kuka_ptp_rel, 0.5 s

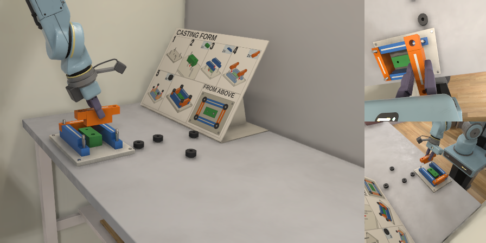R joints 33 19 36 141 96 -12 87, 447 -10 115, 39 0 -92, -1 -100 0, 20. Torso joints 500. Camera 87 -837 390, 57 76 -31, 81 -59 4

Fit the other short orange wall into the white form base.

PTP_REL {A1 3.00, A2 5.12, A3 3.01, A4 0.98, A5 -17.40, A6 -4.76, A7 18.30}
GRIP(0.0)
